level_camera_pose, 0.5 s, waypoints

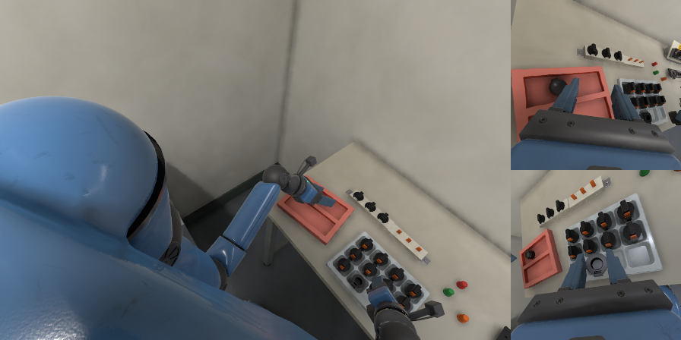R 343 720 131, 35 75 55, 51 34 -79, 38. L 234 714 417, 79 61 8, 34 -32 -88, 60. Base. Camera 1603, 0 80 59, 100 0 0
R586680283535575555551534421038 L558679354579561508534468412060 B500500500

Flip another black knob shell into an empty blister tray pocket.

R588686281554574540560501420032 L557687369567570524534499406060
